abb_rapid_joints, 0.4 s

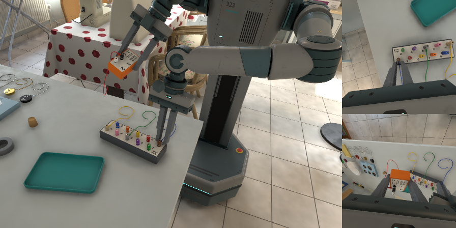R joints 123 44 -113 137 79 -96 89, 526 -293 217, 43 -37 -82, 10 92 -37, 59. L joints 92 3 -100 86 -103 78 82, 647 -98 49, 26 -1 -97, -7 -100 -1, 16. Torso joints 685. Camera 1146 86 588, -73 -24 -63, -39 92 9
T_ROB_R: MoveAbsJ [122.6,44.4,-113.5,136.9,78.7,-95.7,88.6], vmax, fine, tool0;
T_ROB_R: g_MoveTo 59.4;
T_ROB_L: MoveAbsJ [92.0,3.2,-100.4,86.1,-102.8,77.5,81.5], vmax, fine, tool0;
T_ROB_L: g_MoveTo 16.0;
Set_torso [684.9];

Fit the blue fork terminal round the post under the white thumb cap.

T_ROB_R: MoveAbsJ [122.6,44.3,-113.5,137.0,78.7,-95.8,88.6], vmax, fine, tool0;
T_ROB_R: g_MoveTo 49.4;
T_ROB_L: MoveAbsJ [92.0,3.2,-100.4,86.7,-102.8,77.7,82.1], vmax, fine, tool0;
T_ROB_L: g_MoveTo 0.0;
